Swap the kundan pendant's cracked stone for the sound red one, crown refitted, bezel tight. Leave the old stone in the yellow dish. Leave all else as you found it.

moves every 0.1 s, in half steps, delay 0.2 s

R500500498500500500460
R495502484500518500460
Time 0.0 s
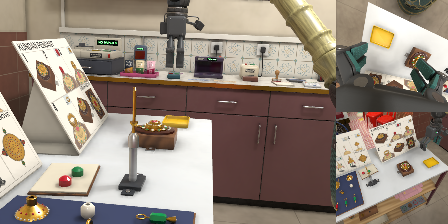C512 R509527533501600500496500400112e597450611

R488506462500546502460
R481510437500564502460e483462425
R476514415500568500479e472462407
R470518407498568500500e467464391
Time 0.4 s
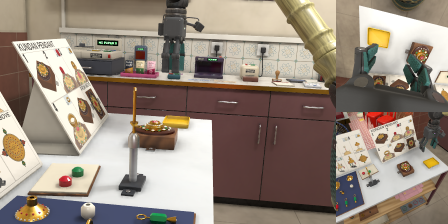C512 R507528527500600500473500404072e597446605

R470520405498568500500e469468387
R472524405500568502500e471474385
R472534407500568502500e471482385
R476550419498568500500e473490391
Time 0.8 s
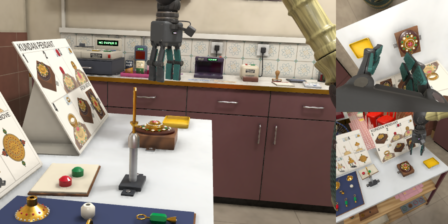C512 R501532507501600500428501430058e590439582

R479566433498568500500e475496397
R486570457498562502500e480498417
R493562482498554502500e489498442
R500542498498538502500e497500466
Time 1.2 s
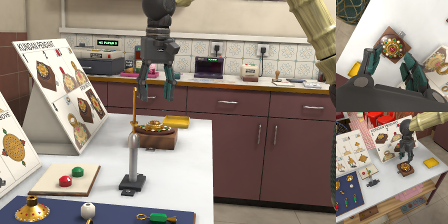C512 R495544491501600501403501475058e583436557

R502518502
R502502500500502500500
hold
hold
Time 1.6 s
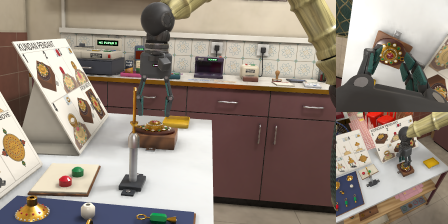C512 R495552490500600500400500498058e582436548

R502512504
R506532510
R504540510
R502536506
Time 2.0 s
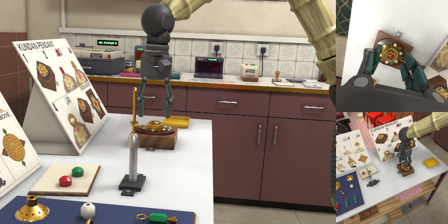C512 R495554490500600500400500497058e582436548

R502522500
hold
hold
R500498500500500500478
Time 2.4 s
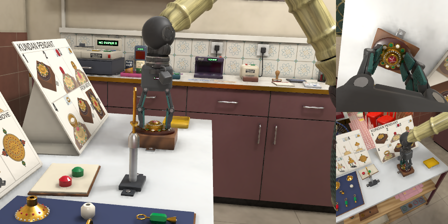C512 R496560491500600500400500497058e580438548

hold
hold
hold
hold
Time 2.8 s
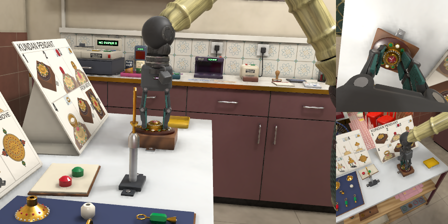C512 R496560491500600500400500497043e580438548

hold
R502500500500484500490e491506518
R500500498500464500500
R500500500500444500500
R500500500500426500500e477528559
R500500500500410500500
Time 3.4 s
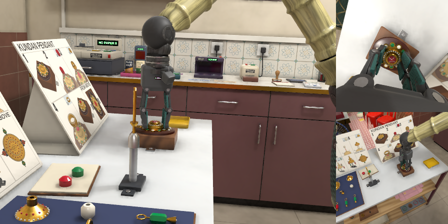C512 R496560491500600500401500485043e578439551

R500500500498402500500e467542573
R500500498500398500500
R500500498500398500500e465548566
R500500498500398500500
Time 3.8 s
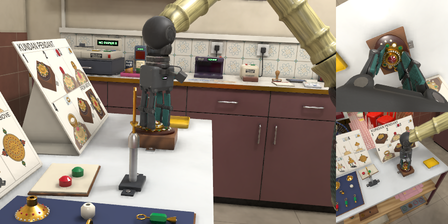C512 R496560491500600501431500428043e572446564

R500500500500396498500e468552557
R500500498500398498500
R500500498500398500500e472550545
R500500498500398500500
